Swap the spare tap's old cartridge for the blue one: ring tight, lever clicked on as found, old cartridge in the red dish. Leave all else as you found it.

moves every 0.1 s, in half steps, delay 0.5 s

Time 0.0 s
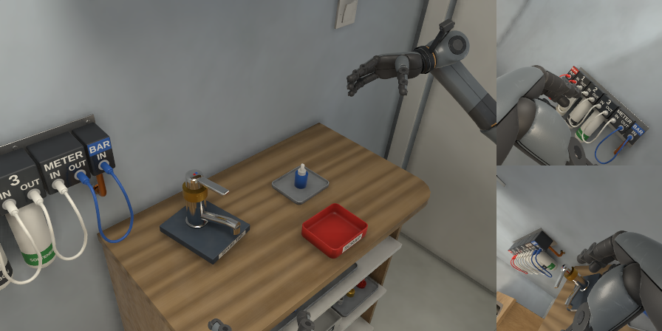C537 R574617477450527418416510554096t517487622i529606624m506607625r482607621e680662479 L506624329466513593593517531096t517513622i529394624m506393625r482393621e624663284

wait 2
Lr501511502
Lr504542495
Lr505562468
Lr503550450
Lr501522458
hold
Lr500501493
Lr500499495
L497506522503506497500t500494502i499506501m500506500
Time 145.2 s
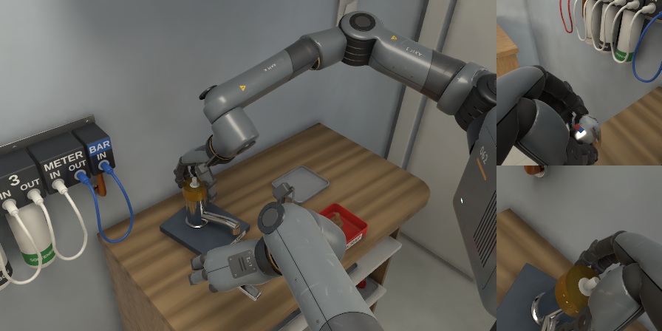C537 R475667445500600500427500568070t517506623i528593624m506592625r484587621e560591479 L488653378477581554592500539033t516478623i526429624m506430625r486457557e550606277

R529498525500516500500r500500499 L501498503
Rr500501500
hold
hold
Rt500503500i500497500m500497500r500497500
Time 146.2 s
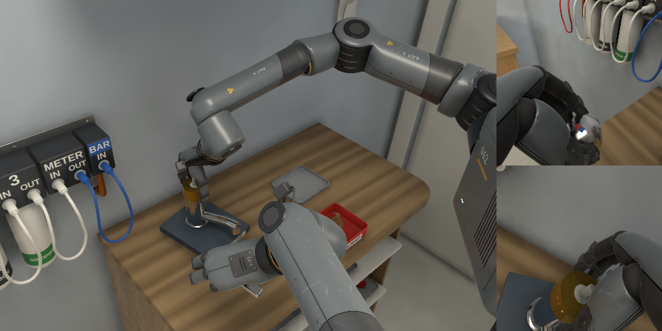C537 R473667447500600500448500585065t517506623i527587625m506588624r484588621e557592475 L489653378477581554592500539033t518478623i526429625m506430625r486457557e550606278

R501500498t504546485i498475495m500489497
Rt505545485i498474494m500487497
R500500500500494500500t506546483i497469492m500482496r500498500
R499500502500464500500t507546483m500481496r500496500
R501500503500436500500t508546483
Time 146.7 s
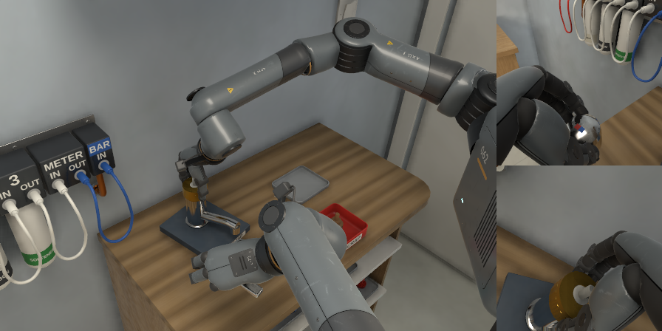C537 R473667447500600500448500585051t517513624i527580625m506580625r485577621e557592475 L489653378477581554592500539033t518478623i526429624m506430625r486457557e550606278

R501498503499440502500 Lt504455480
R501494503499454502500t509544484i498471493m500482496
R500492500500462500500t508541486i498473494m500484496
R500490500500466500500t508539487i498474494
R500492500500478500500t507538489i498475495m500485497
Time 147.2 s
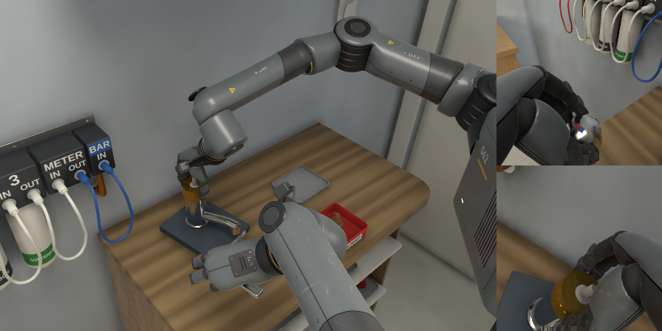C537 R473667447500600500438500578048t514516623i527580625m506582624r485575621e558592477 L489653378477581554592500539033t518478623i526429624m506430625r486457557e550606278

Rt506537489
Rm500486497
Ri498475495
Rt505536489
R502494501
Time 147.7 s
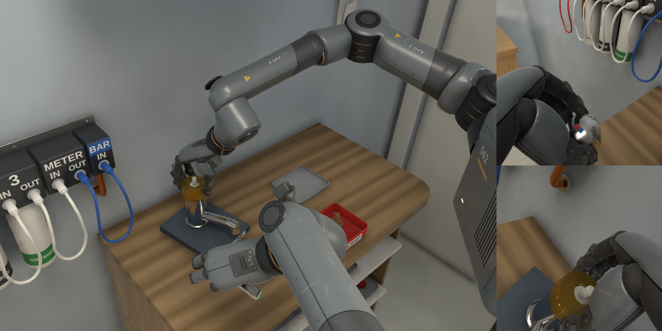C537 R473666447500600501410500544048t516516624i527580625m506581625r485573621e566591486 L489653378477581554592500539033t516478623i526429624m506430625r486457557e550606278

R502488501
R500474500
R500462500t505538489
R505454504
R513454511
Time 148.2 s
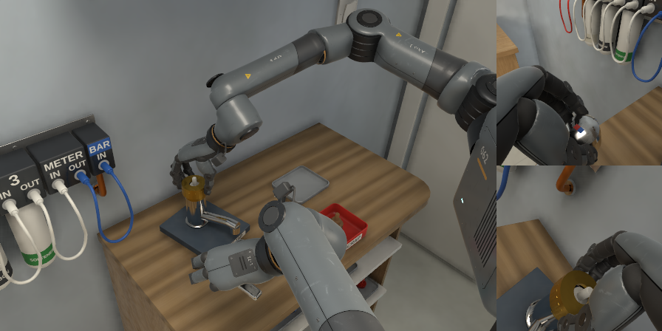C537 R473666447500600501409500541048t517516624i527581625m506581625r485573621e566591486 L489653378477581554592500539033t516478623i526429624m506430625r486457557e550606278

R528464529
R542482544
R549512555498500499500
R549540555
R544564549e539508528
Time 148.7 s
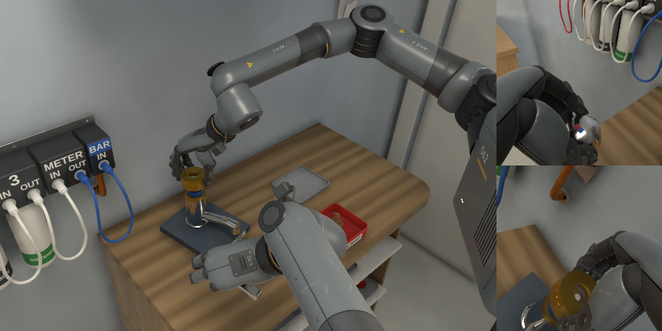C537 R473658447500600501409500541048t517516624i527581625m506581625r485573621e568588487 L489653378477581554592500539033t516478623i526429624m506430625r486457557e550606278

R540578543
R538584538
R536586538
R534584537
R527578531
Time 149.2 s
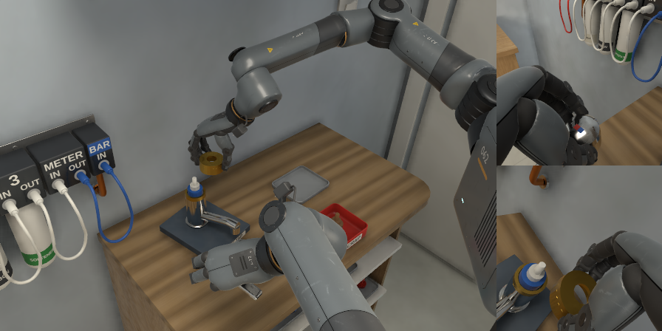C537 R484658459500600500409500541048t517516624i527581625m506581625r485573621e580587496 L489653378477581554592500539033t516478623i526429624m506430625r486457557e550606278

R521568520
R511554510
R505538504
R502526501
R502514501
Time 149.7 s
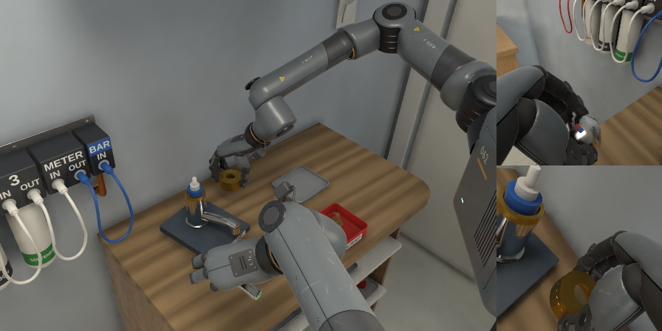C537 R494681470500600500409500541048t517516624i527581625m506581625r485573621e586593501 L489653378477581554592500539033t516478623i526429624m506430625r486457557e550606278

R500506500 Lt507455480
hold
hold
hold
Rt503520496i499487498m500492498
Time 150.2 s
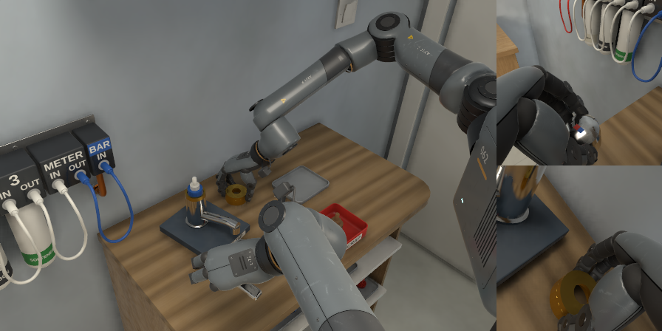C537 R497695473500600500409500540048t517516624i527581625m506581625r485573621e584598502 L489653378477581554592500539033t516478623i526429624m506430625r486457557e550606278

R502500501t500499500i500499500m500499500
R503500499500502500500i500501500m500501500r500501500
Rt500499500i500502500m500502500r500502500
Rt500499500i500502500m500502500r500503500
R500498500t500499500i500502500m500503500r500504500
R499490502t500491500i501507500m500507500r499511500
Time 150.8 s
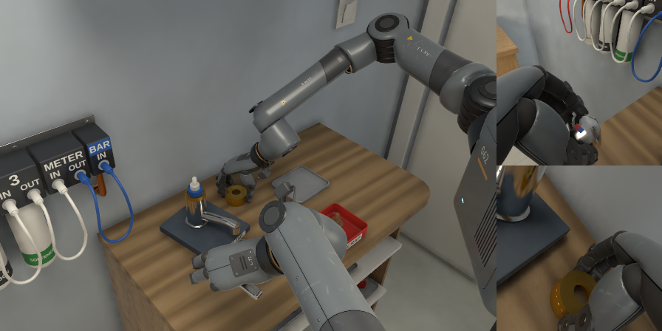C537 R497695473500600500409500540049t517515624i527581625m506581625r485573621e584598501 L489653378477581554592500539033t516478623i526429624m506430625r486457557e550606278

R498476499t500494500i501506500m500505500
R494454494500502500500t500497500i500502500m500502500
R488434485500506500500i500498500m500498500e503470497
R479420476500510500500t500501500i500496500m500497500e489468488
R467414465500514500500
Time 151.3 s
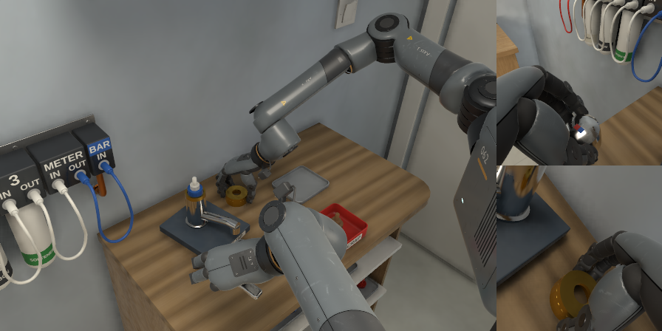C537 R497695473500600500409500541056t517512624i527584625m506585625r485578621e584598501 L489653378477581554592500539033t516478623i526429624m506430625r486457557e550606278

R463412460501518498500
R463410455501518498500
R459414454500518500500
R456426451500518500500
R451450445500516500500
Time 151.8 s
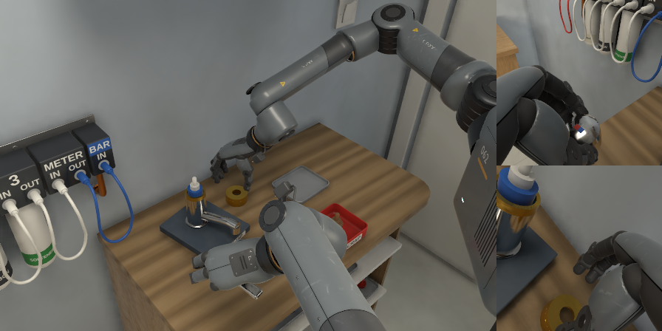C537 R493679469500600500412500547062t517507624i527586625m506586625r484586621e585593501 L489653378477581554592500539033t516478623i526429624m506430625r486457557e550606278

R448470442500516500500
R457488453500512500500
R469496466502508501500
R486500485
hold
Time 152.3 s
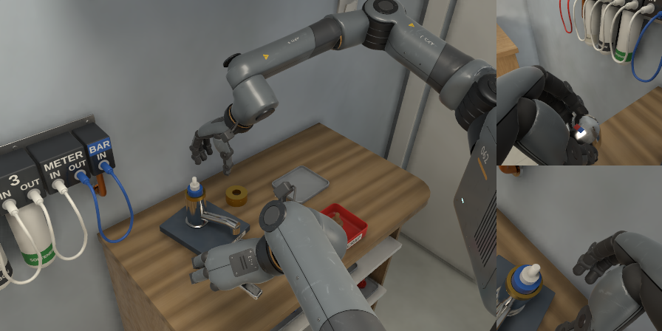C537 R482656456500600500421500561061t517507624i527585625m506586625r484586621e574587492 L489653378477581554592500539033t516478623i526429624m506430625r486457557e550606278

hold
hold
R500504500t500502500i500497500m500497500r500497500
R500508500t500508500i499492500m500491500r501492500
R500510500t500512500i499488500m500488500r501488500
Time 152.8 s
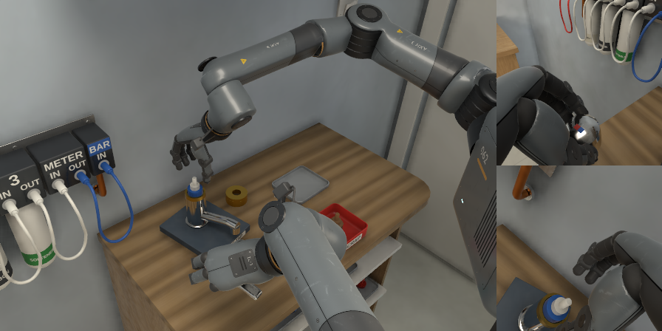C537 R473654447500600500426500568061t517507624i527585625m506586625r484586621e563587481 L489653378477581554592500539033t516478623i526429624m506430625r486457557e550606278

R500510500t500511500i499488500m500488500r501488500
R500510500t500510500i499490500r501489500
R500510500t500508500m500494500r500495500
R500510500t500503499i500496499m500497499r500496500
R500510500t502517495i499488497m500492498
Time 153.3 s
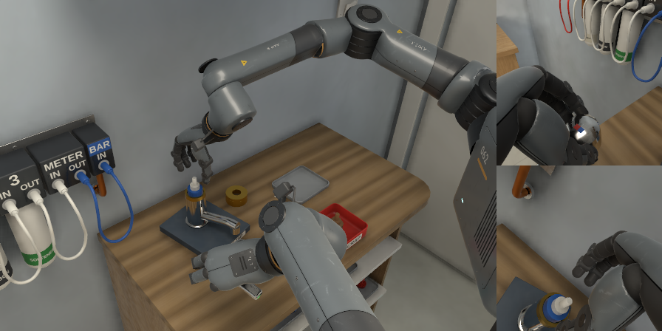C537 R473655447500600500426500567051t517512624i527580625m506580625r484580621e563587481 L489653378477581554592500539033t516478623i526429624m506430625r486457557e550606278

R501516498t500500499i500499500m500499500r500499500
R503520499t501510498i500495499m500497499
R502520501t499494503i500506502m500502501
R500516500t499496502i500504501
R500510500
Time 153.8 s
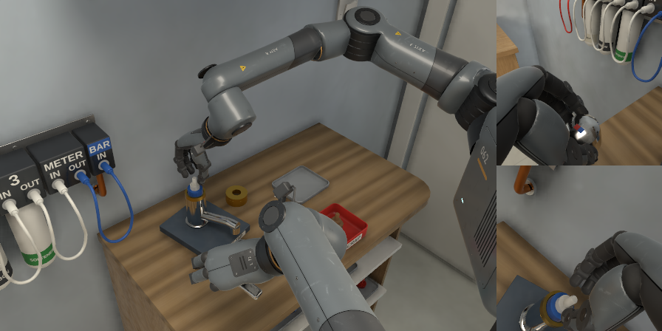C537 R473658447500600500426500567025t517525623i525566624m506568624r486568621e562588481 L489653378477581554592500539033t516478623i526429624m506430625r486457557e550606278

R500506500
Rt500499500
hold
hold
R500504500t500505500i500495500m500495500r500494500
